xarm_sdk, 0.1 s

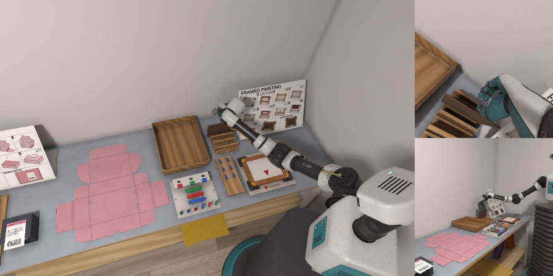R 568 -575 151, -1 1 -100, 60 -80 -1, 14, tips 15 33 124, 24 62 125, 6 62 125, -10 40 65, -21 39 59. Base. Camera 385 362 1292, 15 -55 -82, -94 -34 6
arm.set_servo_cartesian([568.1, -575.2, 150.8, -179.3, -0.1, 37.2])
arm.set_gripper_position(125)
arm.move_thumb(15.4, 32.7, 124.2)
arm.move_index(24.0, 61.7, 125.4)
arm.move_middle(6.5, 61.9, 125.4)
arm.move_ring(-9.7, 40.0, 65.2)
arm.move_little(-21.4, 38.8, 58.7)
base.move(0.0, 0.0, 0.0)

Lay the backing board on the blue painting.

arm.set_servo_cartesian([568.6, -576.9, 148.8, -179.9, -0.1, 36.9])
arm.set_gripper_position(133)
arm.move_thumb(15.4, 32.0, 124.3)
arm.move_index(24.2, 61.9, 125.8)
arm.move_middle(6.5, 62.2, 125.5)
arm.move_ring(-9.7, 40.1, 65.5)
arm.move_little(-21.3, 38.8, 59.0)
